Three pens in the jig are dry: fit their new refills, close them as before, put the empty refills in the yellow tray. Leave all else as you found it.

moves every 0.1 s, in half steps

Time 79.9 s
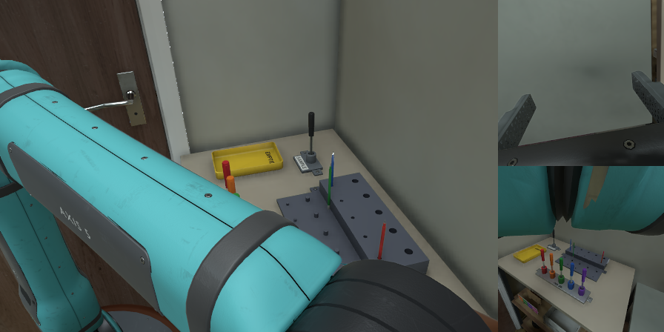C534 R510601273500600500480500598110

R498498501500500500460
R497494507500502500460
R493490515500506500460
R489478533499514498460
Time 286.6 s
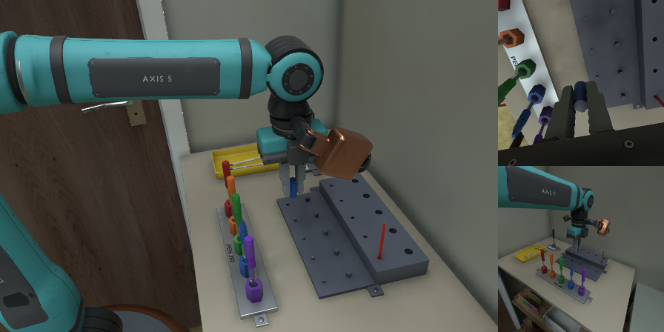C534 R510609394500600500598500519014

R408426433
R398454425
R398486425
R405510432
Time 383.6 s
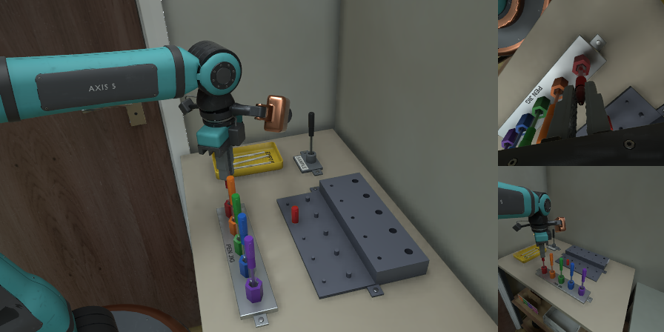C534 R479618420500600500539500592011

R499500498498644501500
R499500498500624500500
R497500500500596500500
R497500500500560500500
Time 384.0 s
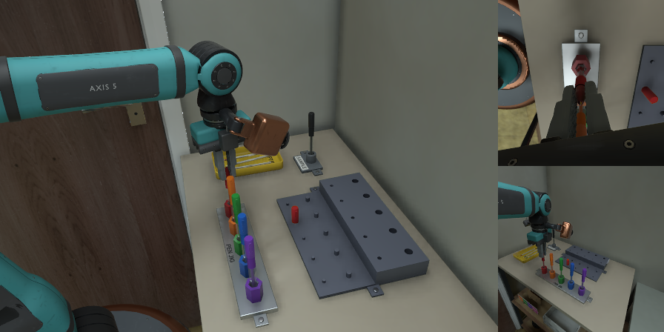C534 R480618420500600500593500537011

hold
hold
R497500500500504500500
hold
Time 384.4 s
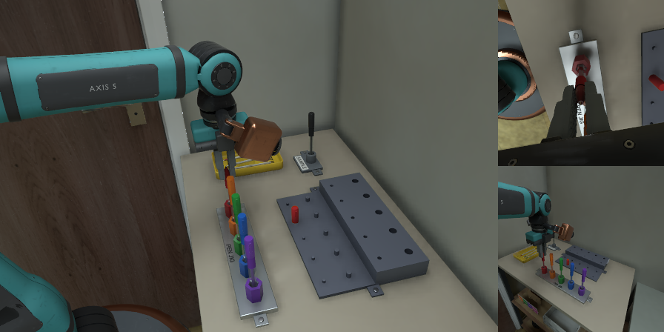C534 R480618420500600500597500524011

hold
R497500500500500500517
hold
hold
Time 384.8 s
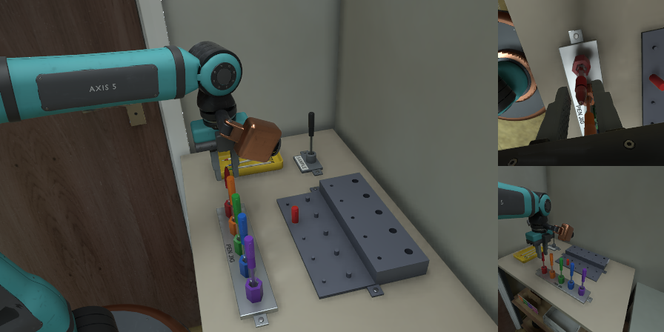C534 R479618420500600500597500523028

hold
R499496498
R499486498
R499470498
R500446500
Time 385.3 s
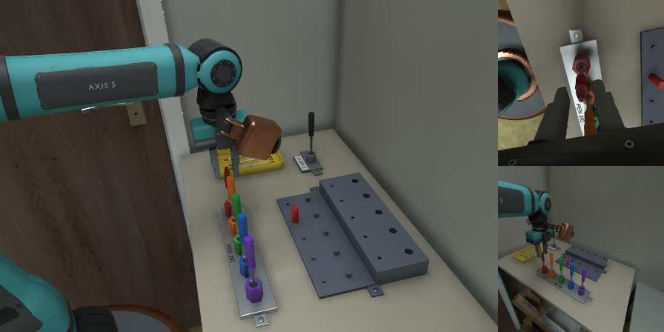C534 R480616420500600500597500524028

R506430498
R531430492
R564446486500502500500
R598470479
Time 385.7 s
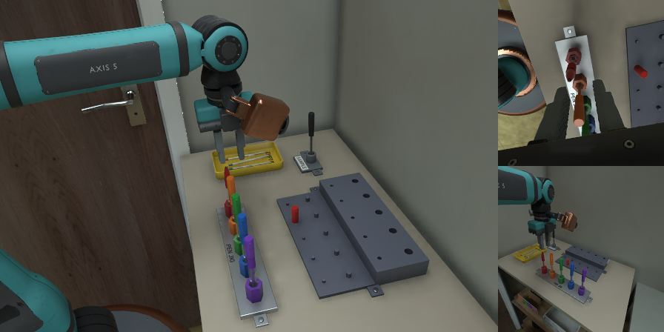C534 R485606419500600500597500523028

R619494474500504500500
R627522471
R622546472499504498500
R605576475499504498500
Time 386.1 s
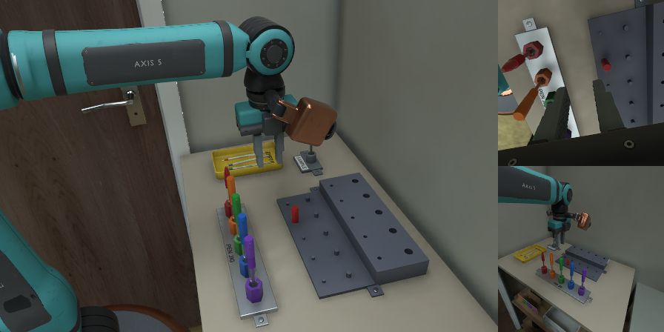C534 R504609415499600501598501522028

R581600479
R554616486
R530616491499502498500
R514596495
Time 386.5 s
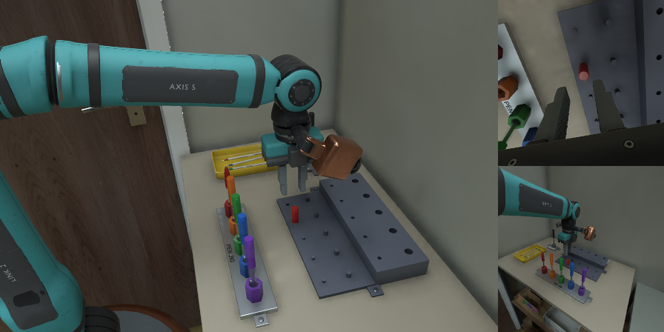C534 R513627413499600500598501520028

R503570498
R500538500
hold
R500504500
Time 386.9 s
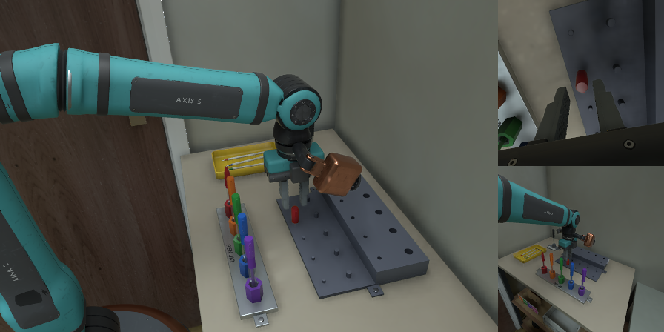C534 R514634413500600500598500520028

hold
hold
R499508498
R500518500
R500532500
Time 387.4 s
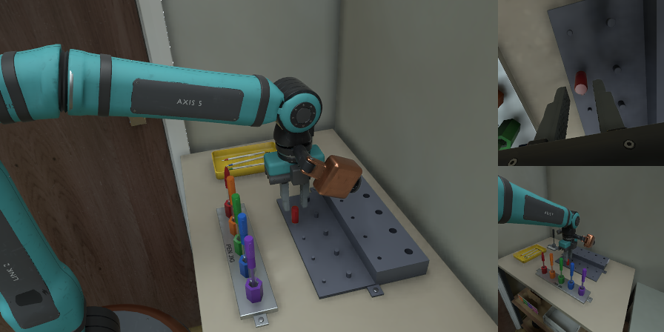C534 R514635413500600500598500520028

R498540501
R497540500
R497536500
R499522498
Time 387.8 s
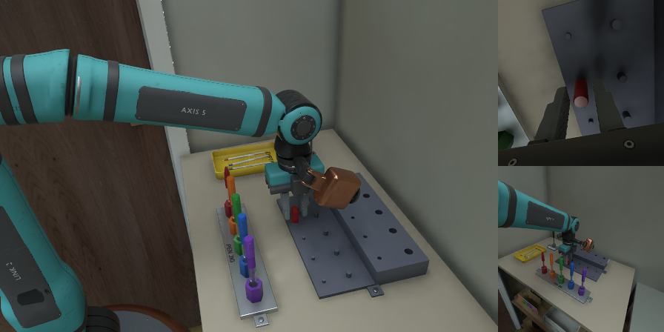C534 R514641413500600500598500520028

R499512498
hold
R497500500500500500481
hold
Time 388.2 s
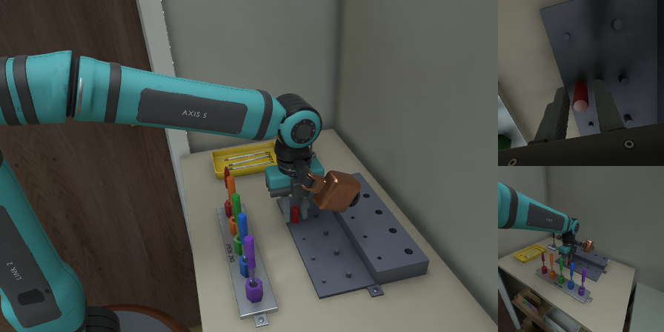C534 R514643413500600500598500520017

hold
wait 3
R499486498
R499470498
R497438500
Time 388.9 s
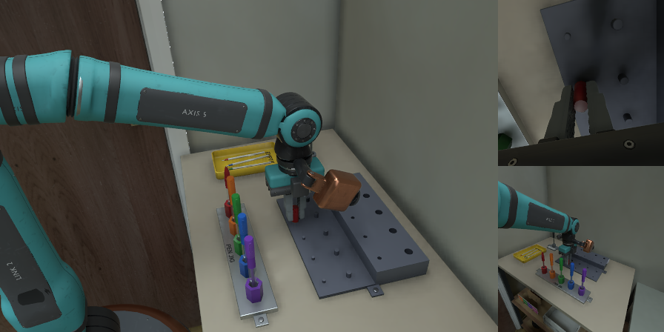C534 R514641413500600500598500520014

R496410501
R491382501
R485368503
R470364506
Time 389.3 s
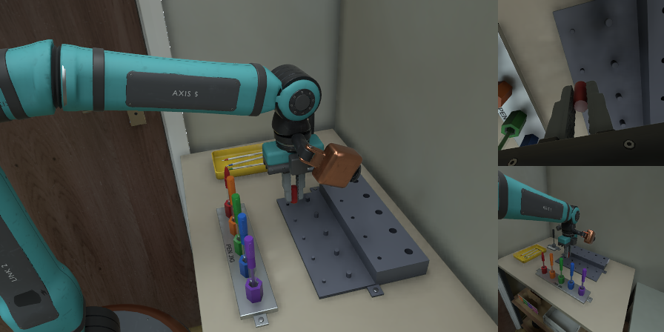C534 R513626413500600500598500520014

R453368509
R429382514
R408398519
R389426523
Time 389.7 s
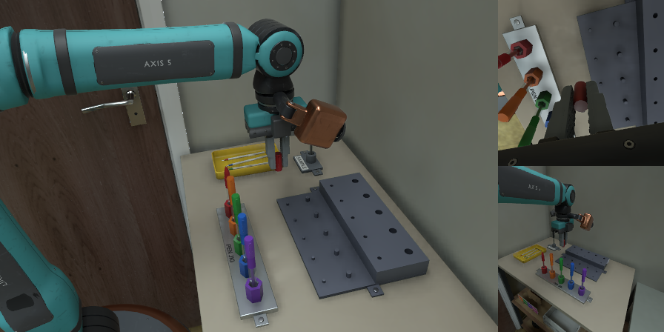C534 R504607415500600500598500520014

R375454525
R375486525
R383512522
R416528516
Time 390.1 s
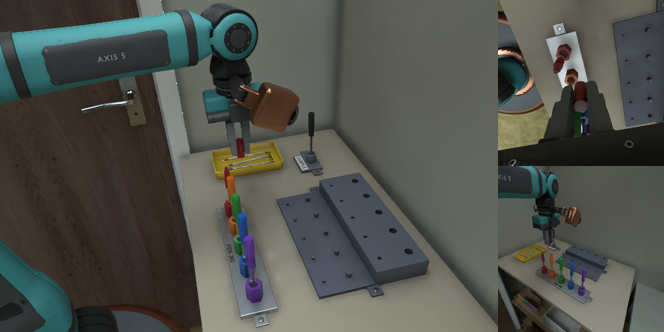C534 R486602419501600500598500520014

R448534510
R478526503
hold
hold
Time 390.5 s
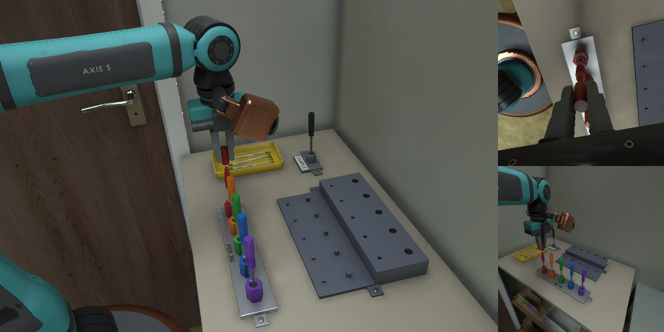C534 R480607420500600500598500520014

R497500500
hold
hold
R497508500
R497518500
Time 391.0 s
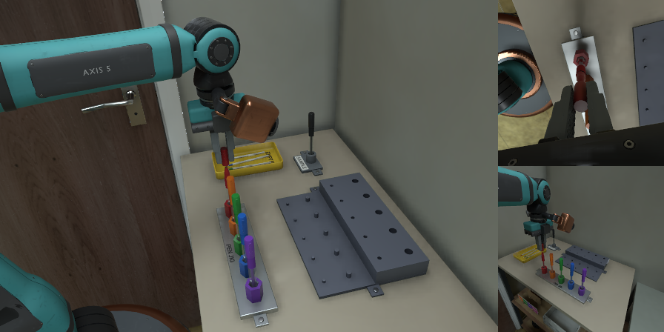C534 R480608420500600500598500520014

R497526500
R498528501
R498528501
R498526501
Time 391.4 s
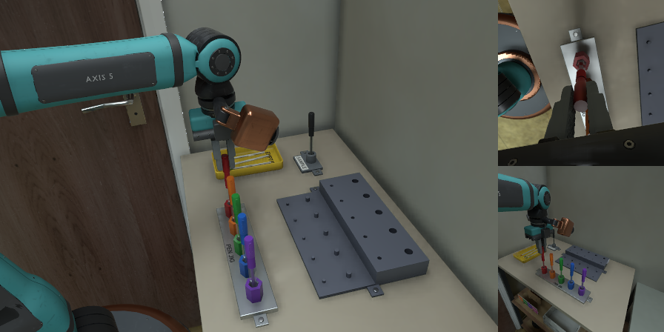C534 R479612420500600500598500520014

R497526500
R499522498
hold
hold
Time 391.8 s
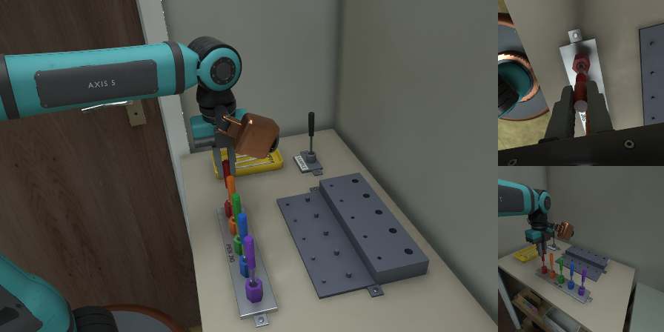C534 R480616420500600500598500520014

hold
R497508500
R497514500
R497518500
R497524500
R497526500
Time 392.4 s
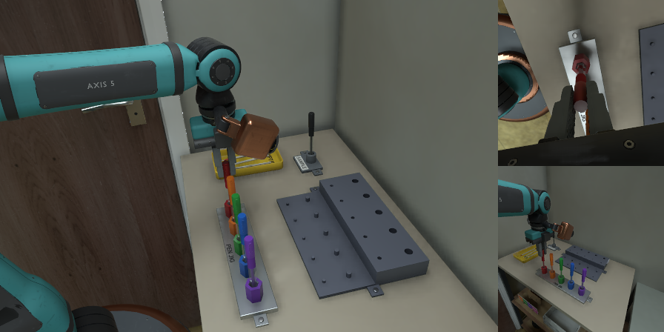C534 R479616420500600500598500520014

R497528500
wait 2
R500518500
R500508500
R500502500
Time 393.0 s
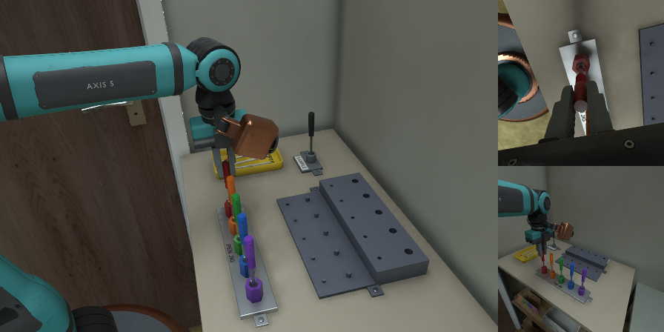C534 R479616420501600500598499520014

R500496500
R497496500
hold
R497496500
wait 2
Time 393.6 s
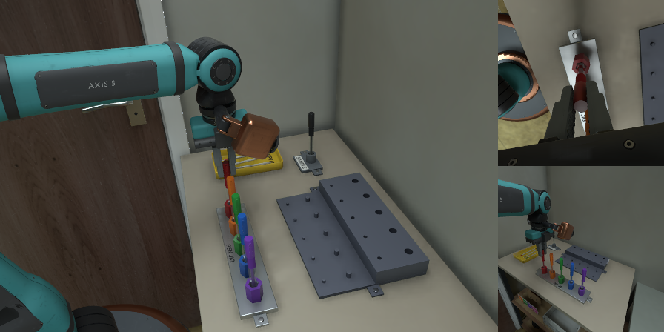C534 R480616420500600500598500520014

R497496500500500500516
hold
hold
hold
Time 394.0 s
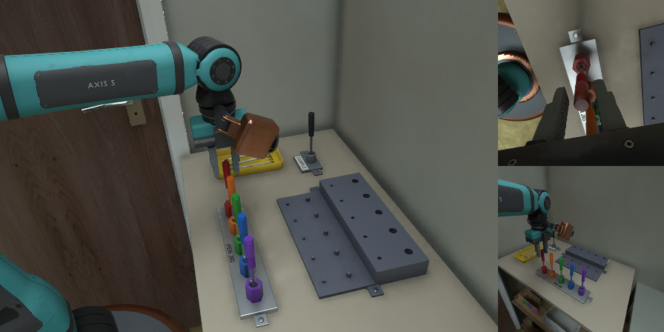C534 R479616420500600500598500520030

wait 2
R499486498
R499470498
R499440498
R494414499
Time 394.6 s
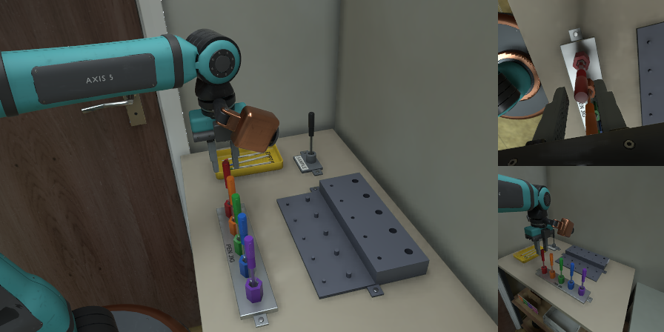C534 R480611420500600500598500520030

R483392497
R465384493500500500540
R446388489500500500540
R434402486500500500540
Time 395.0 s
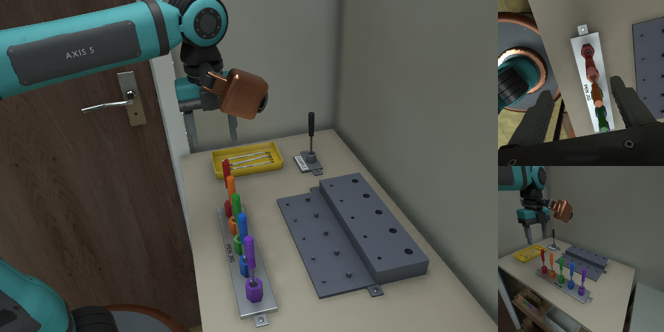C534 R475594419500600500598500520076

R439426487500500500540
R453450489501500502527
R471472494
hold
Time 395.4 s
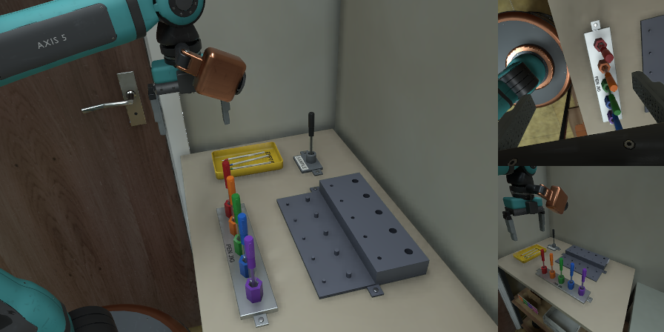C534 R467586418500600500598500520110

hold
hold
hold
hold
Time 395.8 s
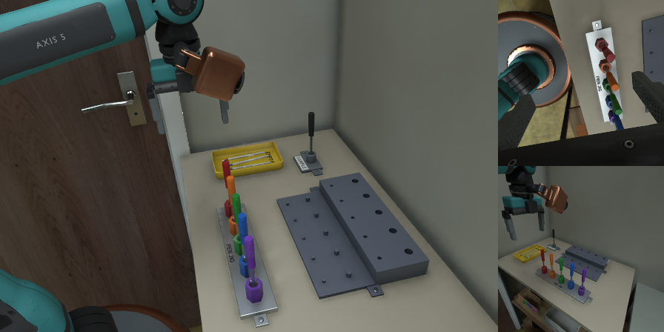C534 R467586418499600500598500520110

hold
hold
hold
hold
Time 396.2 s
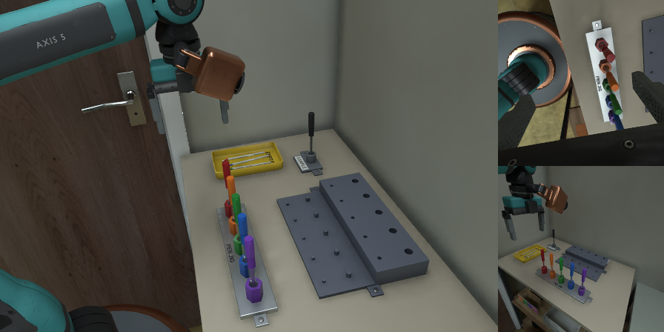C534 R467586418499600500598500520110

done
